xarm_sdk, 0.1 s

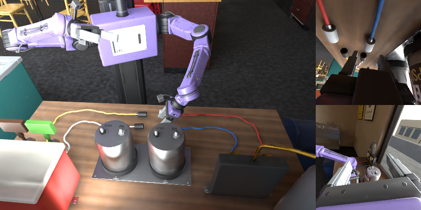R 474 -133 1219, 73 68 -7, 65 -65 39, 94. L 577 26 826, -19 -52 -83, 94 -34 0, 56. Base. Camera 1197 -170 1543, -70 21 -69, 32 95 -4
right.set_servo_cartesian([474.5, -133.0, 1219.1, 100.1, -66.6, 123.7])
right.set_gripper_position(850)
left.set_servo_cartesian([576.9, 26.5, 825.8, -179.9, 33.5, 70.4])
left.set_gripper_position(506)
base.move(0.0, 0.0, 0.0)

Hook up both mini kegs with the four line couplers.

right.set_servo_cartesian([477.4, -130.2, 1209.8, 104.5, -66.4, 120.0])
left.set_servo_cartesian([576.2, 25.1, 814.6, -179.9, 33.5, 70.4])
